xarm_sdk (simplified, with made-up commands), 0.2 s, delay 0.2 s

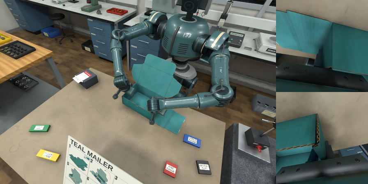R 439 -75 32, -44 -7 -90, 18 -98 -2, 21. L 398 146 28, -56 -10 -83, 17 -99 1, 2. Base. Camera 857 372 719, -50 -46 -74, -70 72 3
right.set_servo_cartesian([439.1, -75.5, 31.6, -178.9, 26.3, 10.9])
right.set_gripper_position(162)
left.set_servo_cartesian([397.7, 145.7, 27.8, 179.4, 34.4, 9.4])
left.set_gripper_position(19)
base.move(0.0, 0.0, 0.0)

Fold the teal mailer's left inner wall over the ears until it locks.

right.set_servo_cartesian([441.2, -82.2, 33.9, -180.1, 26.1, 10.9])
right.set_gripper_position(74)
left.set_servo_cartesian([398.0, 146.2, 26.9, 180.0, 34.2, 10.3])
left.set_gripper_position(2)
base.move(0.1, 0.0, 0.0)
